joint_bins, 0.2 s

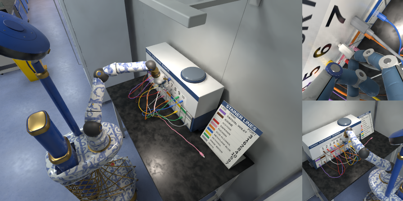R joints -59 50 -85 83 -118 -66 -26, 646 107 1055, 45 1 -89, -89 -1 -45, 17, tips 0 28 100, 9 7 145, -8 6 146. Torso joints 481. Base. Camera 114 -739 1892, 31 64 -70, 88 -47 -3

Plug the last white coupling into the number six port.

132 129 130 124 129 127 129 6 128 128 128 128 128 128 128 128 128 128 128 128 128
